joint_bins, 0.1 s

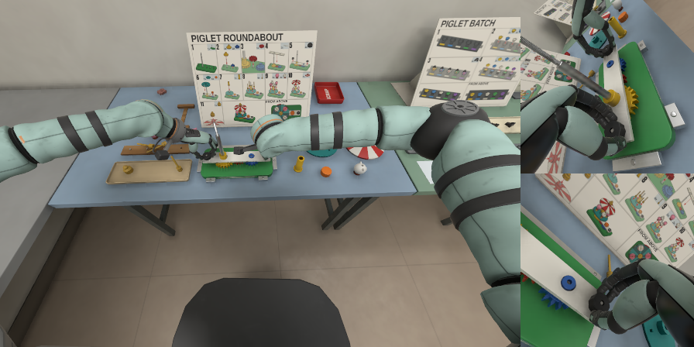R joints 92 34 -87 97 72 -91 123, 549 -8 53, 0 0 -100, 100 -5 0, 19, tips 12 23 104, 21 56 105, 5 55 105. L joints 73 67 -72 99 109 -48 -10, 539 181 53, 0 1 -100, -46 89 0, 20, tips 14 -23 104, 20 -55 105, 5 -55 105. Torso joints 192. Base. Head 1 46. Camera 171 3 517, 54 1 -84, 2 -100 0

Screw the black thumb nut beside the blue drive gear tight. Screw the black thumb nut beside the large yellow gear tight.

128 128 128 128 128 128 128 14 128 126 129 128 128 128 128 130 129 128 128 128 128 128 128 128 16 128 130 129 129 126 129 128 127 129 128 128 128 128 128 128
